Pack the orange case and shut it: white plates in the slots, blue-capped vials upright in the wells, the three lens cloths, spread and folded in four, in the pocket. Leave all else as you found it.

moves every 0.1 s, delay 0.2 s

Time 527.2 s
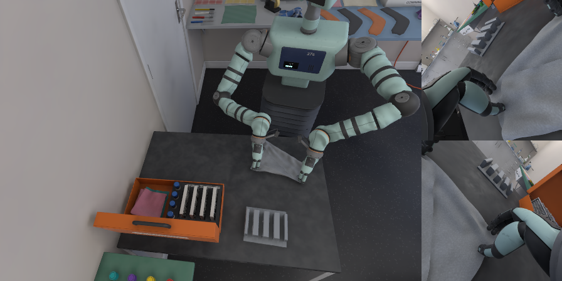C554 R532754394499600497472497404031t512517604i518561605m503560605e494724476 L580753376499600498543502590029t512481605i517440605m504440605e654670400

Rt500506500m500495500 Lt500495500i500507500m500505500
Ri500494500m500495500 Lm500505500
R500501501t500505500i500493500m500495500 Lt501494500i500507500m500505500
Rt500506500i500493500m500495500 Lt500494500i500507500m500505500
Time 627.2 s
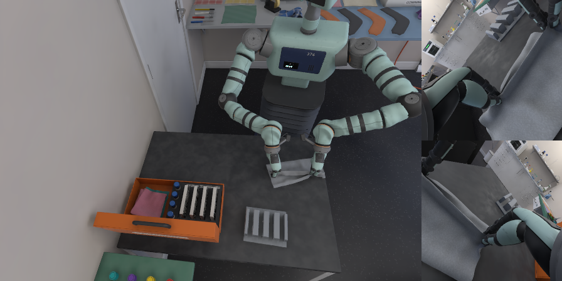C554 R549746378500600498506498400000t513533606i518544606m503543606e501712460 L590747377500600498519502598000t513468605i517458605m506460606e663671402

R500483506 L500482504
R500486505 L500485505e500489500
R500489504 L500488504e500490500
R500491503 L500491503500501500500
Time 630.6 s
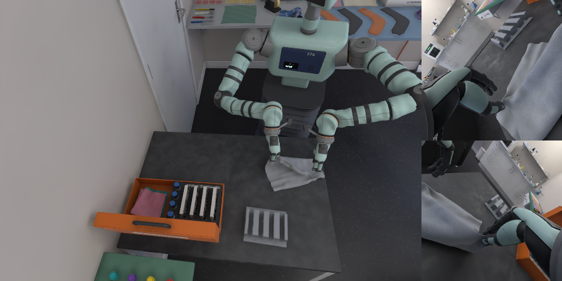C554 R547730388500600495497495400000t513533606i518543606m503542606e496711462 L590737380500600498520502598025t513479605i518442605m504442605e664664402

R495494521500508500500
R496496519500507501500
R497497515500505501500
R498498511500504500500
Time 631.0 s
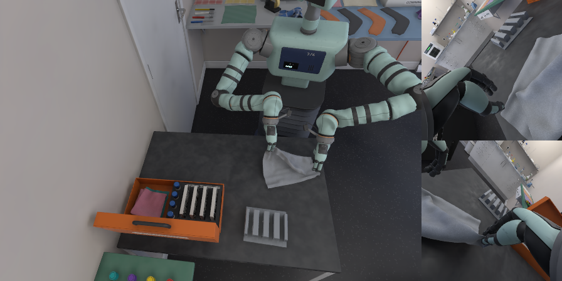C554 R544726398499600493483493402000t513533606i518543606m503542606e492712465 L590737380500600498520502598025t513479605i518442605m504442605e664664402

R499498506
hold
hold
hold
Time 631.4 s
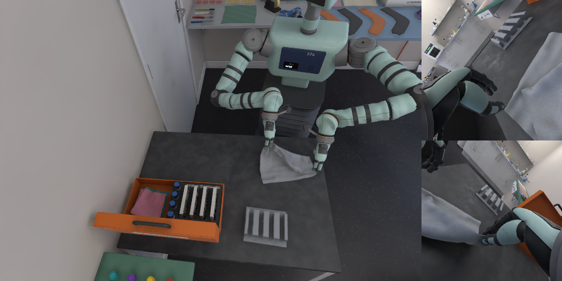C554 R543726402499600493479493403000t513533606i518543606m503542606e492713466 L590737380500600498520502598025t513479605i518442605m504442605e664664402

L497499502500503500500t500502500i500499500m500498500
L494500503500506500500
L490501504500509500500i500499500
L487501505500512500500
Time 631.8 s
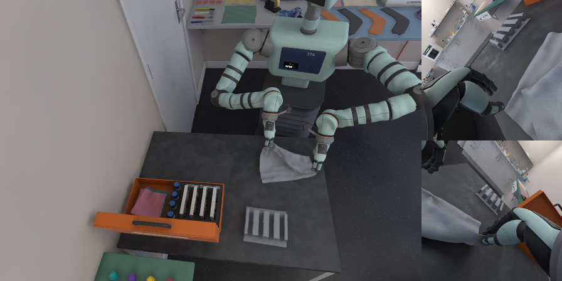C554 R543726402499600493479493403000t513533606i518543606m503542606e492713466 L589737380500600498525502597027t512480605i518441605m504441605e664664402

L486501505500514500500
L486502506500514501500
L487502505500513501500
L489502504500513500500
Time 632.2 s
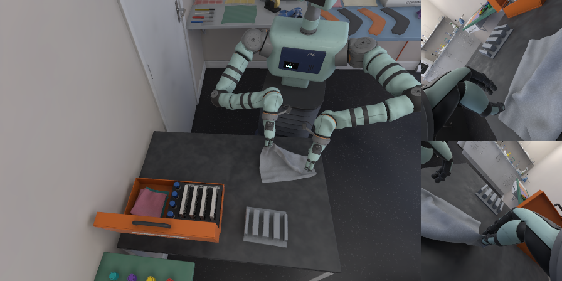C554 R543726402499600493479493403000t513533606i518543606m503542606e492713466 L583739382499600498543502590028t512481605i518441605m504440605e663666402

L489506505500510500500
L489510505500507501500
L491514504500505501500
L494516503500504500500e492511499
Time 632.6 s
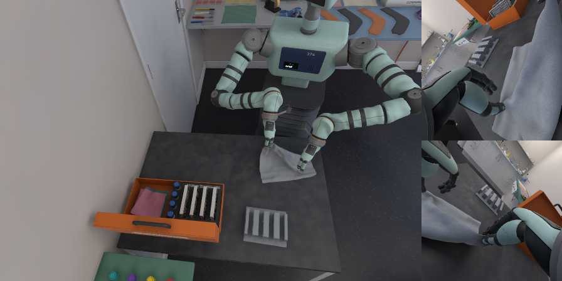C554 R543726402499600493479493403000t513533606i518543606m503542606e492713466 L579741383499600498556502583028t512481605i518441605m504440605e661668401

L498515502e494509499
L500513502
L500510501
L500505501
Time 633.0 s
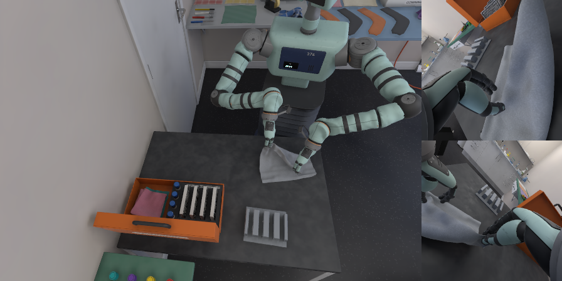C554 R543726402499600493479493403000t513533606i518543606m503542606e492713466 L576749384499600499560502580028t512481605i518441605m504440605e659673401

hold
hold
L500499501
hold
hold
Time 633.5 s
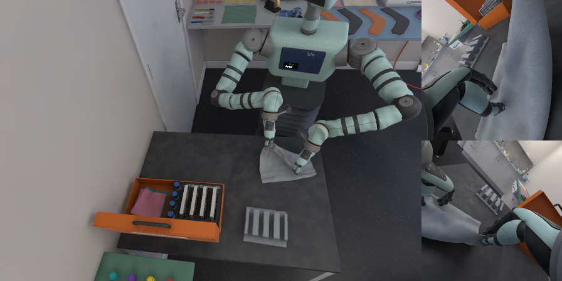C554 R543726402499600493479493403000t513533606i518543606m503542606e492713466 L576751384499600499560502580028t512481605i518441605m504440605e658675401

hold
Lt500494500i500504500m500505500
hold
Lt500494500i500504500m500505500
Lt500495500i500504500m500506500
Lt500495500i500504500m500505500
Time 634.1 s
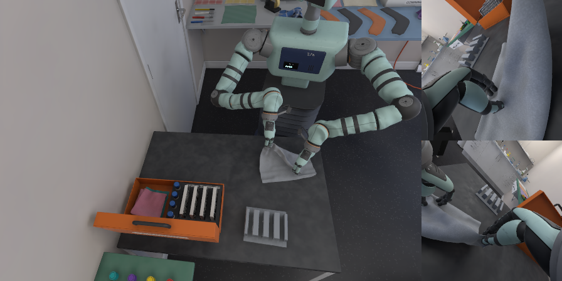C554 R543726402499600493479493403000t513533606i518543606m503542606e492713466 L576751384499600499560502580019t513476605i518444605m504445606e658675401

Lt500495500i500504500m500506500
Lt500495500i500505500m500506500
Lt500495500i500505500m500506500
Lt500495500i500505500m500506500
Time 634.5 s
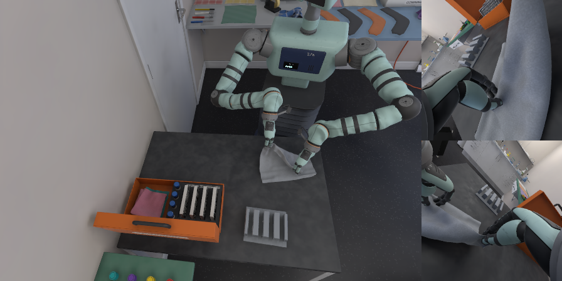C554 R543726402499600493479493403000t513533606i518543606m503542606e492713466 L576751384499600499560502580008t513470605i518449605m504451606e658675401

Lt500494500i500505500m500506500
Lt500494500i500506500m500506500
Lt500492499i500507499m500506499
Lt500493499i500508498
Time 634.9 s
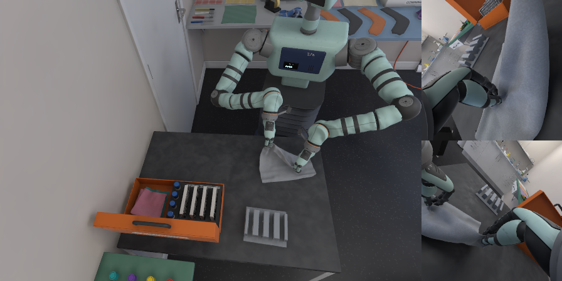C554 R543726402499600493479493403000t513533606i518543606m503542606e492713466 L576751384499600499560502580000t513467606i518453606m504457607e658675401

Li500505498
Lt501485496i499510497m500507497
Lt502476491i498514494m500509495
Lt503472489i497517493m501511494
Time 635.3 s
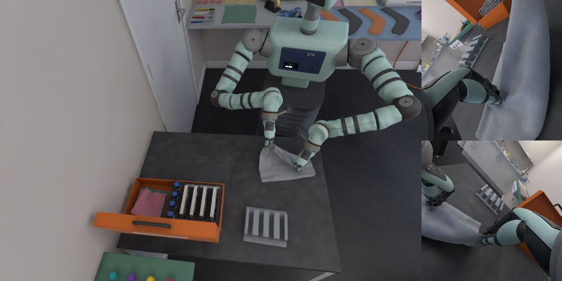C554 R543726402499600493479493403000t513533606i518543606m503542606e492713466 L576751384499600499560502580000t513467606i519455606m503459607e658675401

Li497517492
hold
Lt504473489i496516493
hold
hold
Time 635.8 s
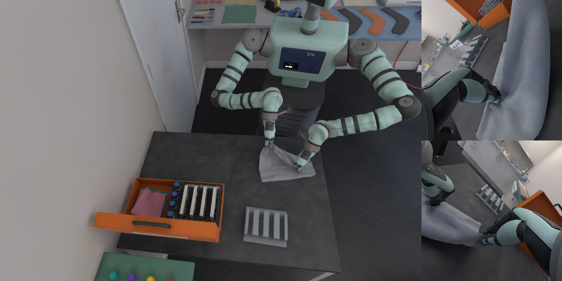C554 R543726402499600493479493403000t513533606i518543606m503542606e492713466 L576751384499600499560502580000t511465606i519457606m502459607e658675401

hold
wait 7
L502494502499499500500
R500498500500499500500 L504488503499498500500
R499498499501498500500 L506483503500497500500
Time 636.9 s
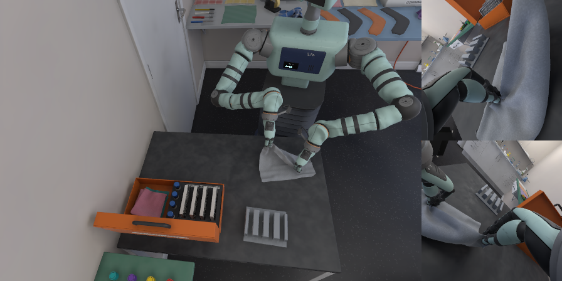C554 R543726402499600493479493403000t513533606i518543606m503542606e492713466 L576751384499600498559502580000t511465606i519458605m502459607e659675401

R499498499501498500500 L508479503500496500500
R499497498501498500500 L509477504500495500500
R499497498501498500500 L510477505500494500500
R500497498501497500500 L511478505500492500500
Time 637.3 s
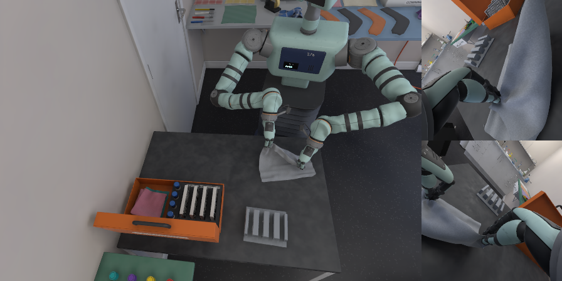C554 R543726401499600494481494402000t513533606i518543606m503542606e492712466 L579744385499600498555503583000t511465606i519458605m502459607e662669401

R500497498500497499500 L512479505500490500500e504483502
R499497498500498500500 L512479505500491499500
R499497499500498500500 L512479505500492499500
R500498499500497500500 L511482504500492500500
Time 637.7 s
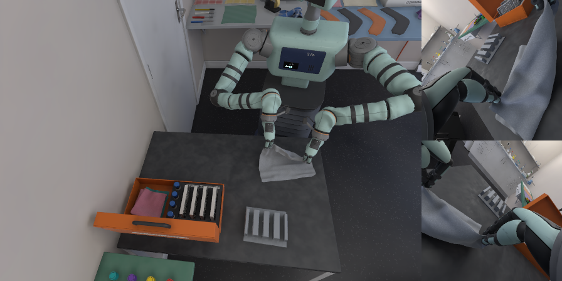C554 R543725399499600495485495401000t513533606i518543606m503542606e491711466 L584734387498600497544503590000t511465606i519458605m502459607e665662402

R500498498 L509484504500493500500
R500498499501499500500 L507487503501495499500
R500498500 L505491503500497499500
L503495502500498500500
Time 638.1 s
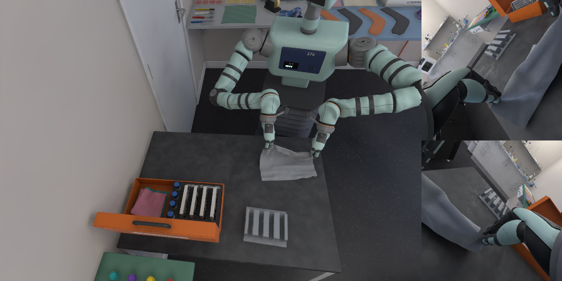C554 R543725398499600496488496401000t513533606i518543606m503542606e491710466 L589728388499600497535503594000t511465606i519458605m502459607e667658403

L501497501
hold
hold
R501492498500499500500 L501492499500499500500
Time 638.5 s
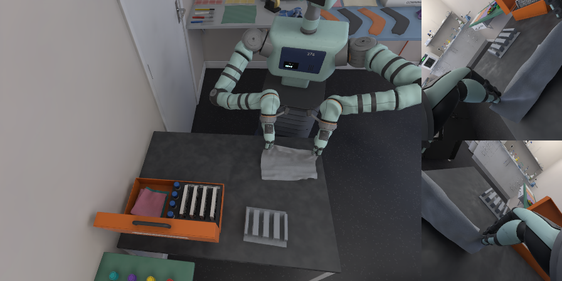C554 R543725398499600497489497401000t513533606i518543606m503542606e491710465 L590726389499600498532502595000t511465606i519458605m502459607e668657404

R502485495 L502485496
R502479492501499500500 L503478493501498499500
R502474490501498500500 L503472492501497499500
R503471488501498499500 L503469490501497500500
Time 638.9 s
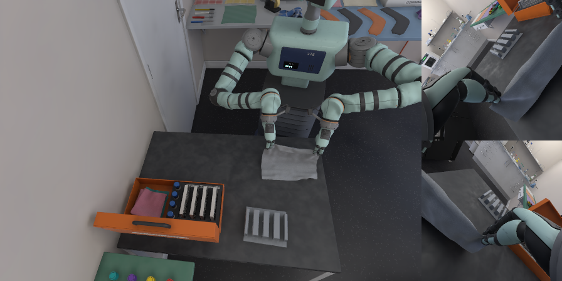C554 R543719395499600497490497401000t513533606i518543606m503542606e492706462 L591720387500600499530501595000t511465606i519458605m502459607e669653405

R503471486501499499500 L503470489501497500500
R503473483501499500500 L503472486501497500500
R503475481501499500500 L503474482500497500500
R502478479500498500500 L503477479
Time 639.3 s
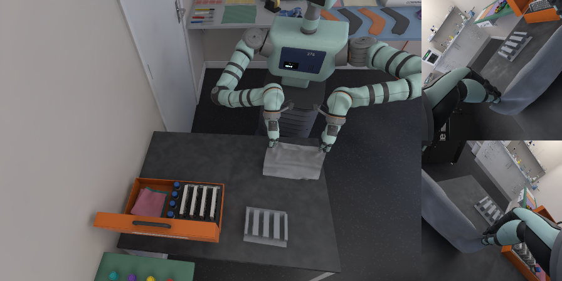C554 R544708389500600500492500400000t513533606i518543606m503542606e494697454 L592708381500600500526500597000t511465606i519458605m502459607e671646407

R502480477 L503479478500498499500
R502480476499499500500 L503481477500498499500
R502481475499499500500 L502482477499498500500
R502482475499499500500 L502482476499498500500
